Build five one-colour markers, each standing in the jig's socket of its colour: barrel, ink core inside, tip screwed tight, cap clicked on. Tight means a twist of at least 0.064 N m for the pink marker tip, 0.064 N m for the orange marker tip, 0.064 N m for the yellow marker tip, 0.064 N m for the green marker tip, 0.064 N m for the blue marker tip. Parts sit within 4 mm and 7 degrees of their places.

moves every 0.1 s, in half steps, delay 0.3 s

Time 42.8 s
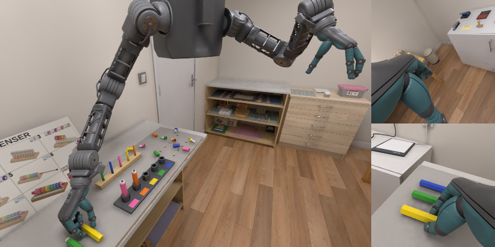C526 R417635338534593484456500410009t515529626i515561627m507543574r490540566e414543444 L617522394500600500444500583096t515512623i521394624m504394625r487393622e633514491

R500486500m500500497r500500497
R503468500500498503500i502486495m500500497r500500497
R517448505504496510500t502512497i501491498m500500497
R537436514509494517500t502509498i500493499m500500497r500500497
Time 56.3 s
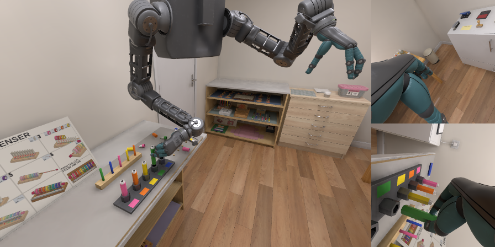C526 R461610408408537515484500401007t517531625i516560625m507545563r490543556e440550466 L617522394499600500444500583096t515512623i521394624m504394625r487393622e633515491

hold
hold
R504502499504502499500
R507506499507504499500
R507508496506504497500
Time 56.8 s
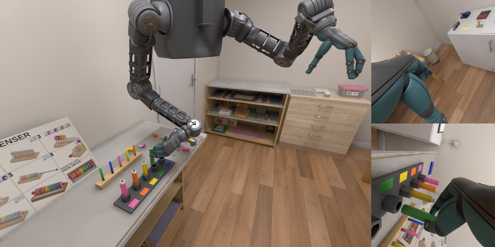C526 R461610408408537515484500401007t517531625i516560625m507544564r490543556e440550466 L617522394500600500444500583096t515512623i521394624m504394625r487393622e633515491

R504510499504502499500
R501512499
R503512500
R500512500
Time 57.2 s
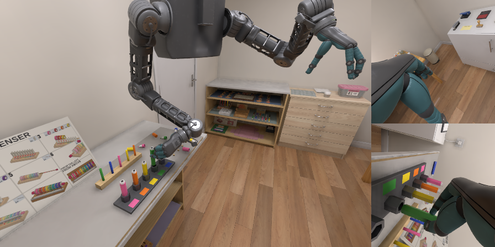C526 R462612408409538518482504402007t517531625i516560625m507544564r490543556e442551465 L617522394500600500444500583096t515512623i521394624m504394625r487393622e633515491

R500512500
R500512500
R500512500
R500512500
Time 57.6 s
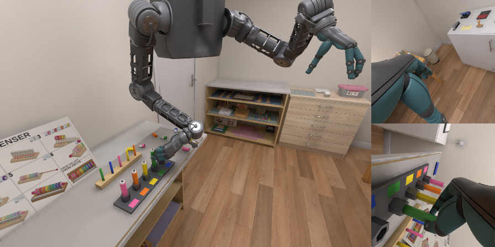C526 R462614408409538519482505402007t517531625i516560625m507544564r490543556e443551465 L617522394500600500444500583096t515512623i521394624m504394625r487393622e633515491

R500512500
R500512500
R500512500
R500512500
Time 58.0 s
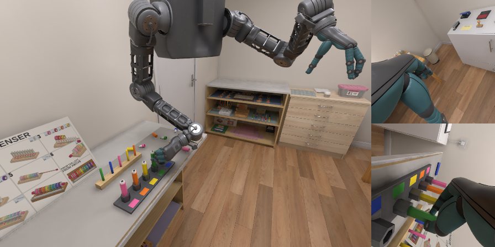C526 R462617408409538518482505402007t517531625i516560625m507544564r490543556e444552464 L617522394500600500444500583096t515512623i521394624m504394625r487393622e633515491

R500512500
hold
hold
R500502500501500499500
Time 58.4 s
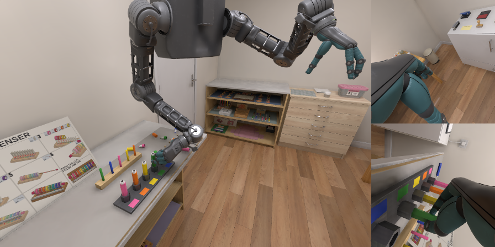C526 R462619408409538519482505402007t517531625i516560625m507544564r490543556e445552464 L617522394500600500444500583096t515512623i521394624m504394625r487393622e633515491

hold
Rt500506499r500500501
R500500500500502500500t500502499i500498499
R500500500500504500500t501499500i500501500r500500499
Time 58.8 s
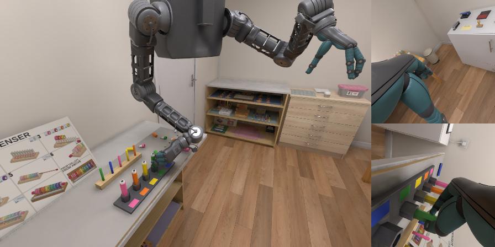C526 R462620408409538519482505402007t516531624i516560625m507544564r490543556e445552464 L617522394500600500444500583096t515512623i521394624m504394625r487393622e633515491

R500500500500504500500t501497500i500503500r500500499
R501500499500504500500t501496500i500505500
R506490497500504500500t500495500i500507500m500500502r500499504
R513474493499502499500t499497500m500497504r500499505
